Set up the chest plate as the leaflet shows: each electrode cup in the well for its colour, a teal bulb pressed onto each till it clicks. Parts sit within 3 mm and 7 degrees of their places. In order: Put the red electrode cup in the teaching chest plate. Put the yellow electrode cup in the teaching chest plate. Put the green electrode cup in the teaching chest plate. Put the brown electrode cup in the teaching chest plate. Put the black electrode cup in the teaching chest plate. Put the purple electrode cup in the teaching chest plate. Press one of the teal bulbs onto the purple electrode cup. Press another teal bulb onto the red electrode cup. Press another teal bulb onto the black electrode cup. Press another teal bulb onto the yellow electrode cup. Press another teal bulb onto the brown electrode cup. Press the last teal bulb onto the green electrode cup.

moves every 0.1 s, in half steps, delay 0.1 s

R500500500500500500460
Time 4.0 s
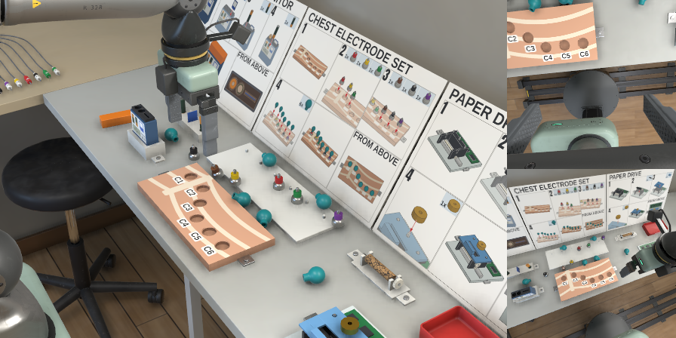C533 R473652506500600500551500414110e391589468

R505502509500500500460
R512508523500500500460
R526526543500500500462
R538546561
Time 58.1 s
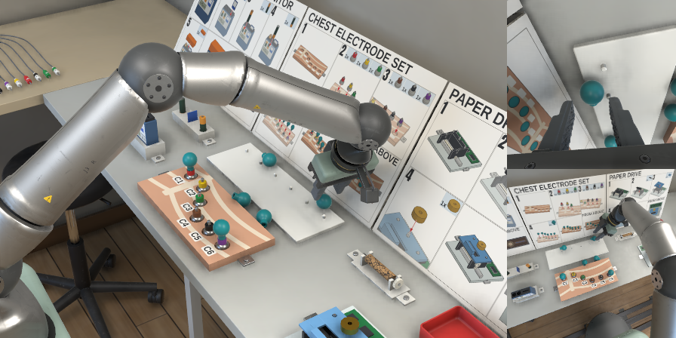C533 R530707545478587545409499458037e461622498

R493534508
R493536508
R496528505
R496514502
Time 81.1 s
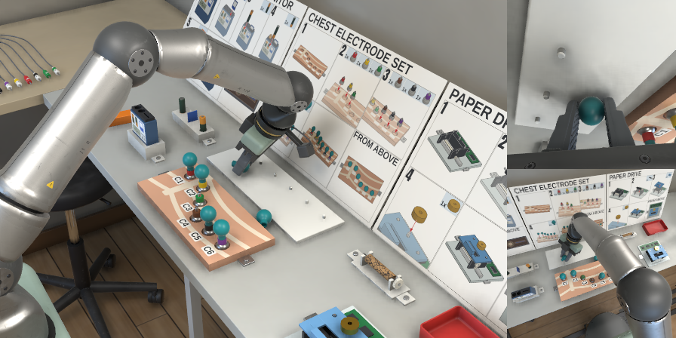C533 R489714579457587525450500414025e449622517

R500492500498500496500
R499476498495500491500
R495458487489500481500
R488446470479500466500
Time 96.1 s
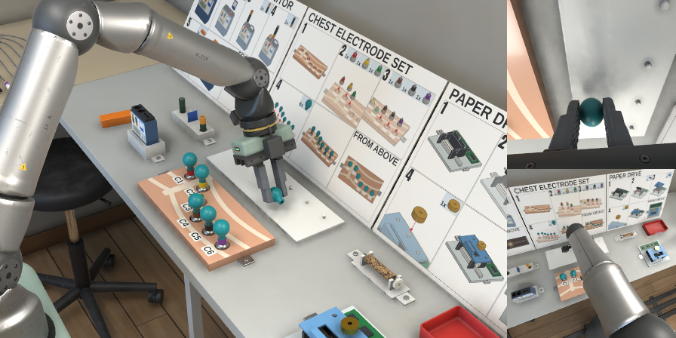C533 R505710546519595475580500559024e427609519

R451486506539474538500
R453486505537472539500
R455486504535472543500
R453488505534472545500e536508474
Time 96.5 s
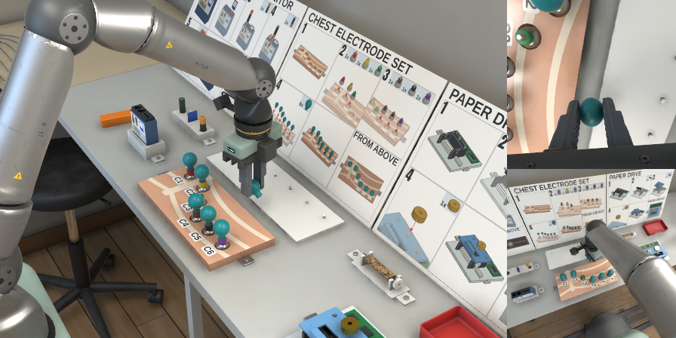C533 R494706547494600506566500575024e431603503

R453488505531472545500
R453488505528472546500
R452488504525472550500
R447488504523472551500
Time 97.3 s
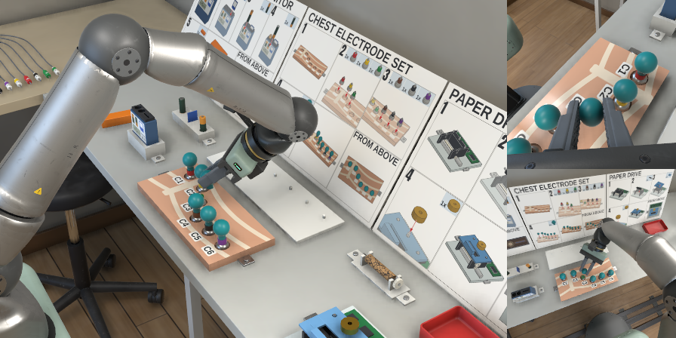C533 R471701549426563523529500596024e450613499

R488508500502496508500
hold
hold
R500500500500500500500
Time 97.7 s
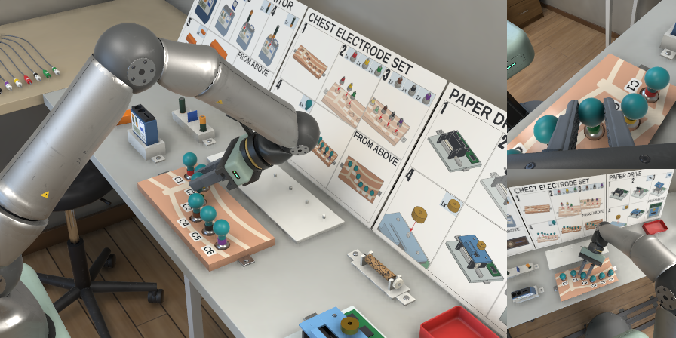C533 R468702549419555521525500597026e453616500

R500500500500500500490
R498504501502500499500
R498510501504500500500
R500514500
R500516500
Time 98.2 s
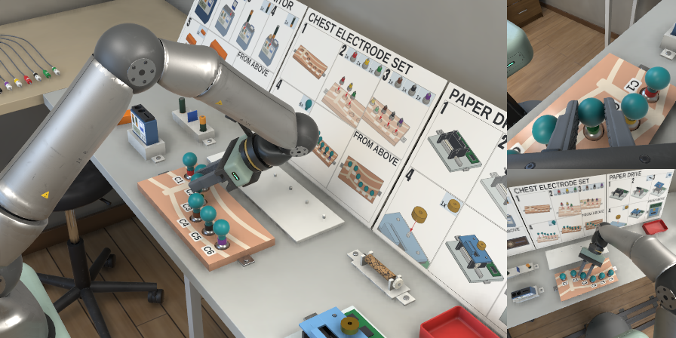C533 R468703549419555521525499597026e454616499

R500516500
R500514500
R500514500
R500516500499500498500
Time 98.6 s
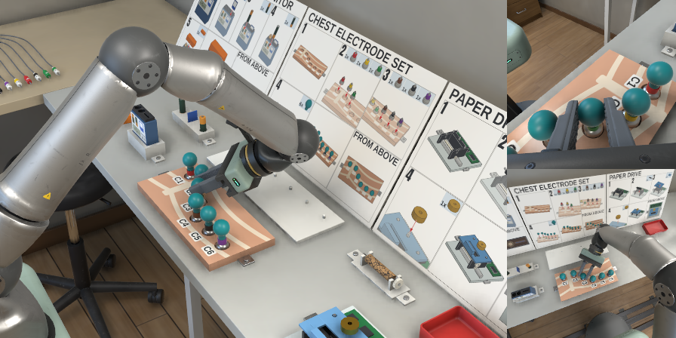C533 R468705549419554522525498597026e455617500

hold
R500512500
R498502501
R498494501
R498492501
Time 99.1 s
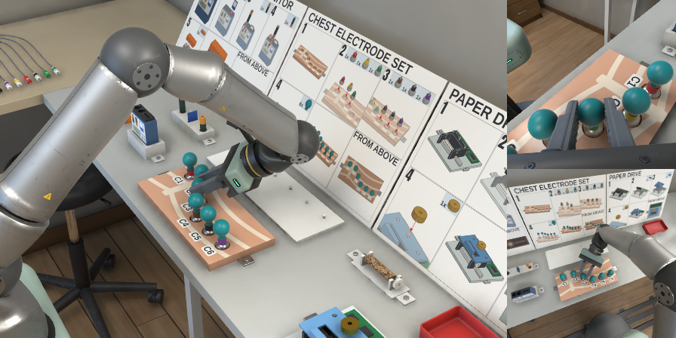C533 R468705549419555522525498597026e455617500

R500494500
hold
hold
R500504500
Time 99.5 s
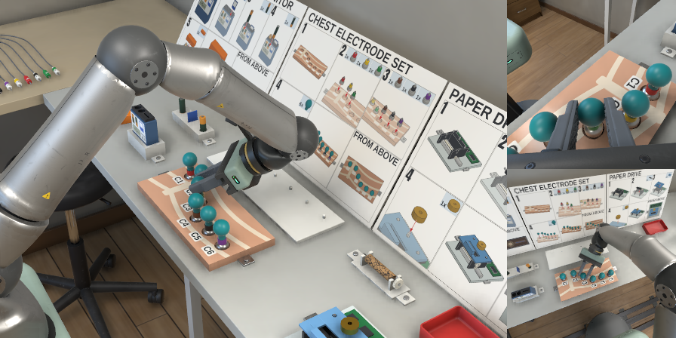C533 R468704549419555522525498597026e454616499

R500510500
hold
hold
R500502500500500500511
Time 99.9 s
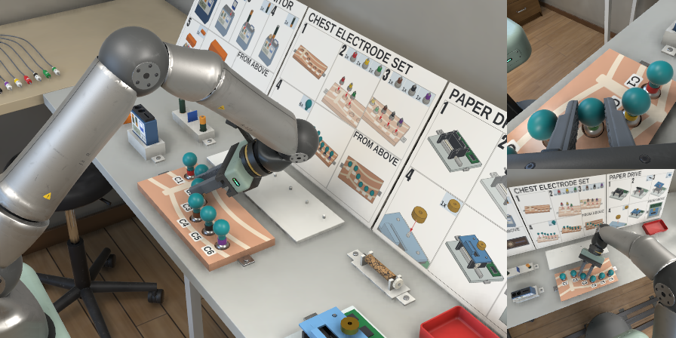C533 R468705549419555522525498597026e455617500

hold
R500500500
hold
R500496500
R504482498499500498500
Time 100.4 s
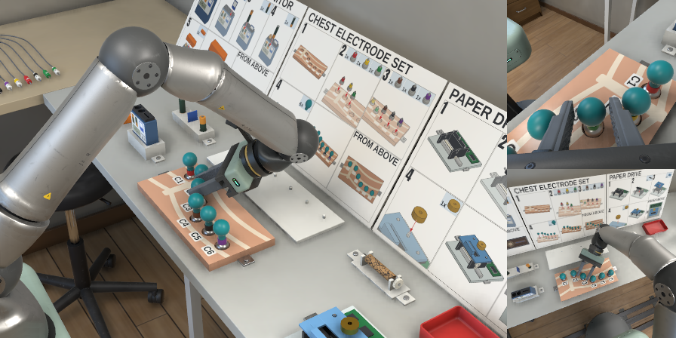C533 R468705549419555522525498597037e455617500

R508462498498500492500
R510436497494500476500e445454491
R508416498488500461500e414434485
R502410499487500455500e403432478
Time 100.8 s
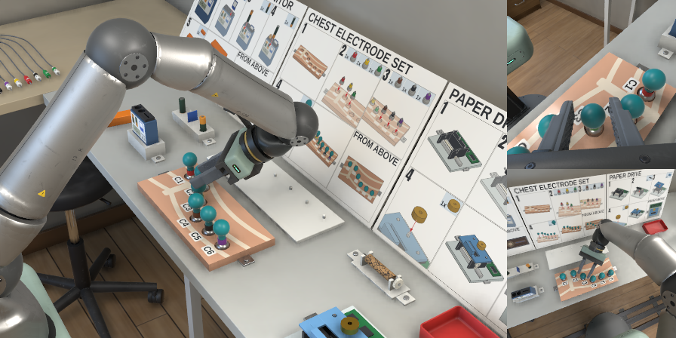C533 R469697549424562520525498597037e448611498

R498416501487500455500
R492434502491500466500
R492456502494500481500
R498480501497500490500
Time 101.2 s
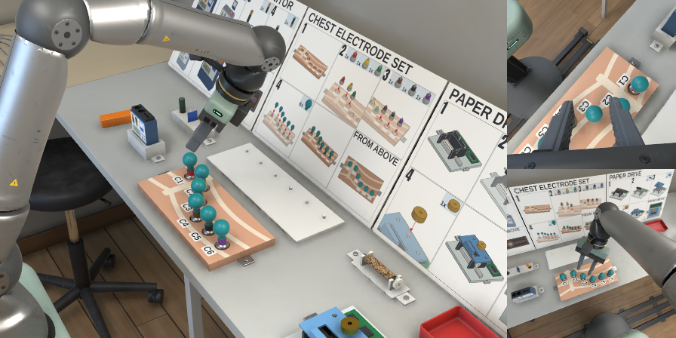C533 R469679549448584514525499597037e429599493

hold
R500500500
hold
hold
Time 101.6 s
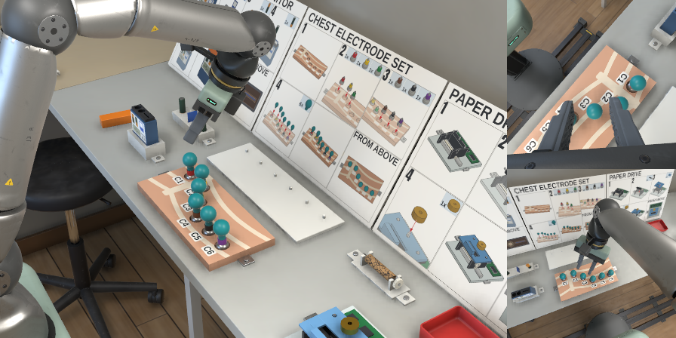C533 R469676549452587512525500597037e426597492

hold
hold
hold
hold
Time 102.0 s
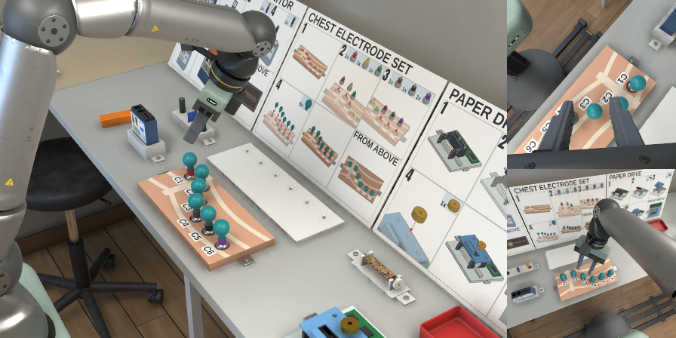C533 R469676549452587512525500597037e426597492

hold
hold
hold
hold
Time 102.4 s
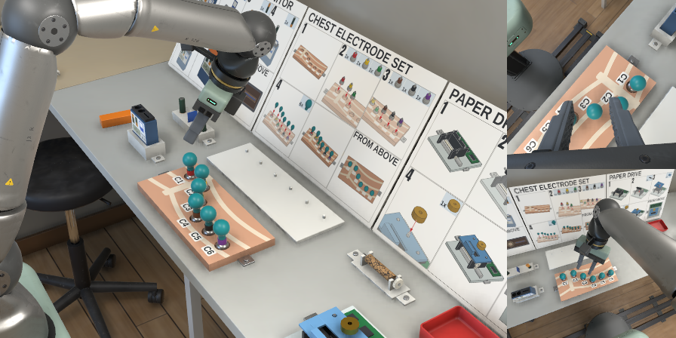C533 R469676549452587512524500597037e426597492

done
